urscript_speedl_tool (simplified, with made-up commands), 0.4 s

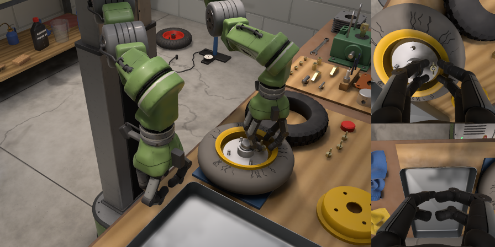R -47 588 533, 1 100 1, 58 -1 82, 0, tips 0 0 147, 18 11 108, -18 11 108, -18 -11 108. L 200 659 777, 0 100 0, 99 0 14, 14, tips 19 15 147, 18 -15 147, -18 -15 147, -18 16 147. Base. Camera 1566, 0 61 79, 100 0 0

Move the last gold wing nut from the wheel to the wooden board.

right: speedl(in_tool([0.000, 0.000, 0.000, 0.00, 0.00, 0.00]), a=5)
right: rq_move(255)
right: set_thumb([0.000, 0.000, 0.000])
right: set_index([0.000, 0.000, 0.000])
right: set_middle([0.000, 0.000, 0.000])
right: set_ring([0.000, 0.000, 0.000])
left: speedl(in_tool([0.000, 0.000, 0.003, 0.00, 0.00, 0.01]), a=5)
left: rq_move(252)
left: set_thumb([0.000, -0.021, -0.005])
left: set_index([0.000, 0.029, -0.010])
left: set_middle([0.000, 0.027, -0.009])
left: set_ring([0.000, -0.030, -0.010])
set_base([0.000, 0.000, 0.000])
